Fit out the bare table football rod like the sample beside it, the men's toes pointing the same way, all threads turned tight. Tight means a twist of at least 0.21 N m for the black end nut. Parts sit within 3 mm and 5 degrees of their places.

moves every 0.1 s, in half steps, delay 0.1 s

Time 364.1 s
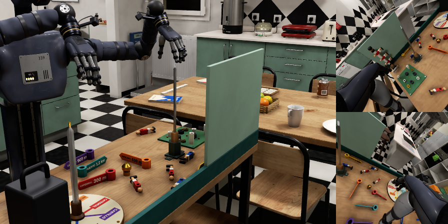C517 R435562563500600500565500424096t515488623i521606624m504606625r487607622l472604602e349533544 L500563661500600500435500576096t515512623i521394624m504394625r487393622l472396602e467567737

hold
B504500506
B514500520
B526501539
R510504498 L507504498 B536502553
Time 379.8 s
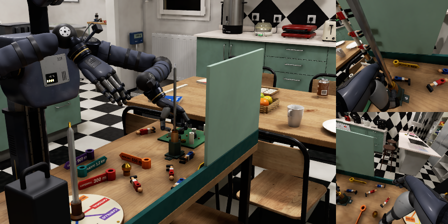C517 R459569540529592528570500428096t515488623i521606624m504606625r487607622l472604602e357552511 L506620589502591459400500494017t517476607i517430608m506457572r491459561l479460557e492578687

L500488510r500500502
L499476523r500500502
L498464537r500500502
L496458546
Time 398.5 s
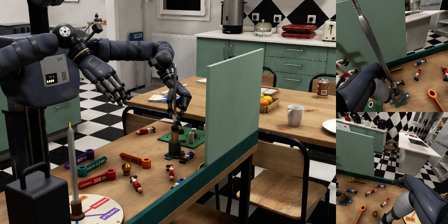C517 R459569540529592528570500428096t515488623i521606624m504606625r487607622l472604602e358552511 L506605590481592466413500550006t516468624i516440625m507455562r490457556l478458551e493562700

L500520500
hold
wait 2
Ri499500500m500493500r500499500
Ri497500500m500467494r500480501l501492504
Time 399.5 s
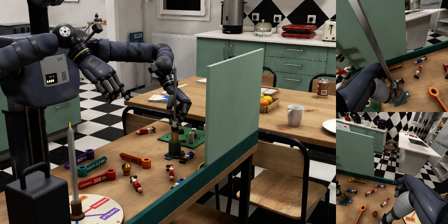C517 R459569540529592528570500428075t515488623i517604624m505551598r489552605l475563607e358552511 L506609590481592466413500549006t516468624i516440625m507455562r490457556l478458551e492565700

Rm500497492r501499488l500497472
Rm500500494r500500498l500500492
R500502500500502500500t500504501i500492501m500500496r500500497l500501496 Lt501489497i502510497
R504514498500514497500t500512501i500484501 Lt500496499i500503499
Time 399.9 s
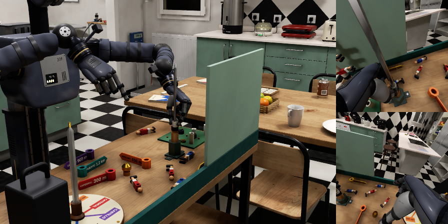C517 R459569540529592528570500428071t515488623i515605624m506543576r490540570l478538562e358552511 L506609590481592466413500549006t516468624i516440625m507455562r490457556l478458551e492565700

R508528496500528497500t500513501i500485501 Lt500501500i500499500
R512546495500544500500t500513500i500487500 Lt500502500i499498500
R516562493500556500500t500512500i500487500 Lt500503500i500497500
R519568492500562500500t500513500i500488500 Lt500504500i500496500
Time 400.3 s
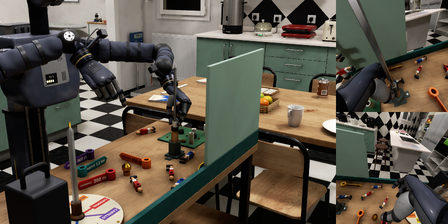C517 R460575538535591522554500416048t515502624i515587625m506543574r490540567l478539560e361553512 L506609590481592466413500549009t515470624i515437626m507455562r490457556l478458551e492565700

R520568491498564499500t500512500i500488500 L500498503t500505500i500495500m500501505r500502504l500501504
R520568491498566499500t500511500i500495500 L507484514m500501506r500501503l500501503
R519568492500566497500t500509500i500495500e577512530 L514468527i500497500m499500506r500502506l501502506
R521568494501566498500t500498500i500499500 L525452549m499500506r500501504l500501503
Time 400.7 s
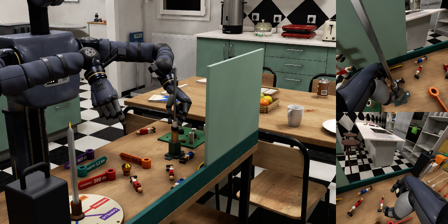C517 R465590536541591504510499401026t515517624i515573625m506543574r490540567l478539560e376558516 L506608591481592466413500550016t515475624i515432625m507456567r490458559l478459553e492564701

R521566494498564499500t500507499i501487498m500500499r500500498l501500499 L529444568500498500500m500500502r500500504l500500503
R521568494500564500500t500502500i500497500m500501500r500500499l501500500 L528448585499494502500m500500502r500500502l500500502
R522568492498564499500t500504500m500501500 L521456590499492502500m500500502r500500502
R523568491498566499500t500508499i500494499e581428565 L514466577499492502500m500501503r500500502l501500501e480494543
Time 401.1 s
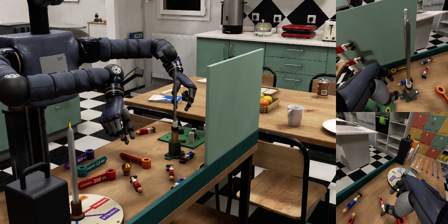C517 R469605533539591484463500407016t515523624i516565625m506543574r490540565l479539559e392563524 L512597605481592465412500548017t515475624i515430626m506456571r490459563l478460558e489560714

R523568491498566499500t501520495i502481494m500500497r500500498l500500498e580432569 L508476556499494502500m500500502r500500502l501500501e476490551
R522558479498572496500t500500501i500503500m500499500r500500501l499500500 L505488532r500501501e484488529
R523566488501564498500t500493501r500500501l500500501 Lm500500501r500501501
R517556488501550498500t499490502m500500502
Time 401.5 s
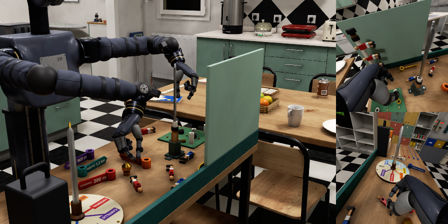C517 R474619531528590466424499435000t516535622i517556622m506544572r490540565l479539558e408559539 L515592617482591463410500544017t515475624i515430626m506456574r490459566l479461559e484558725

R512538492501536498500i499504501
R504518495500518500500
hold
hold
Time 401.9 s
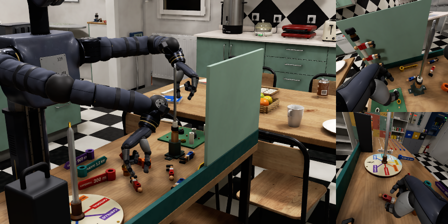C517 R477628529517590460409500459016t515525624i515569625m506544574r490540566l479539560e416568550 L515592617482591463410500544017t515475624i515430626m506457574r490460566l479461559e484558724

hold
hold
hold
R498512493500502500500 L499500502
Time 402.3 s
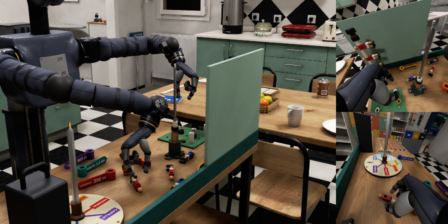C517 R477628529518590460409500459016t515525624i515569625m506544574r490540566l479539560e416568550 L515592617482591463410500544017t515475624i515430626m506457574r490460566l479461559e484558725

R497524485500504500500
R497534479500504500500
R495538478t500504500i500496500
R497536485500502500500t500505500i500495500
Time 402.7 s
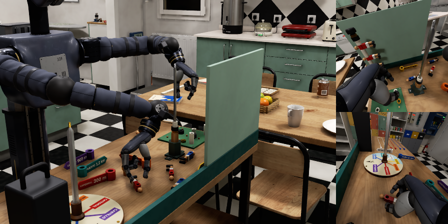C517 R476632526517590460408500461016t515525624i515569625m506544574r490540566l479539560e416570551 L515592617482591463410500544017t515475624i515430626m506457574r490460566l479461559e484558725

R498528493t500505500i500495500
Rt500504500i500495500
R500504500t500504500i500495500
Rt500504500i501494500
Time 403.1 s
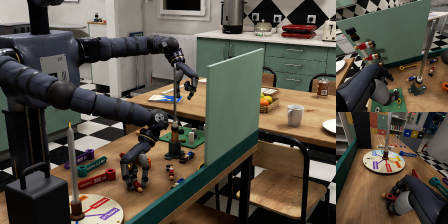C517 R476638524516590460408500462008t515530624i515563626m506544574r490540566l479539560e416574553 L515592617482591463410500544017t515475624i515430626m506457574r490460566l479461559e484558725

Rt500504500i501494500
R500496500t500501499i500497499
R500480500t501506498i501494497m500500498r500501498l500500499
R500460503500496500500t501511496i502490496m500500497r500500497l500500497
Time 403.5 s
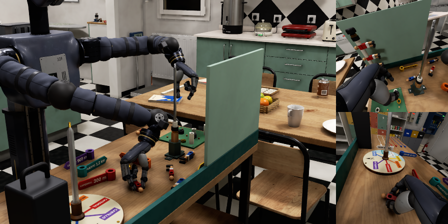C517 R476638524517590460408500462004t515532625i516559626m506544574r490540566l479539560e416574553 L515592617482591463410500544017t515475624i515430626m506457574r490460566l479461559e484558725

R506436515500484500500t501513496i502489496m500500497r500500497l501500497e485464467
R510418532500468500500m500500497r500500497e478452458
R516408544500452500500t501511497m500500497r500500497l501501498
R519406552500442500500m500500497r500500497l500500498
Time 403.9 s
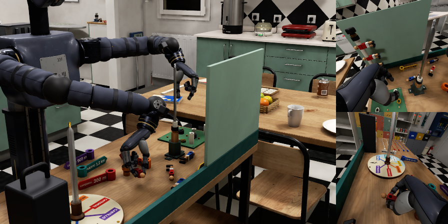C517 R478623529524590463416500447003t515533624i516558625m506544570r490540562l479539557e412563544 L515592617482591463410500544017t515475624i515430626m506457574r490460566l479461559e484558725

R521410556500438500500m500500497r500500497l500500498
R524410556500438500500m500500497r500500497l500500498
R524410556500438500500
R524410556500438500500m500500497r499501498l500501498
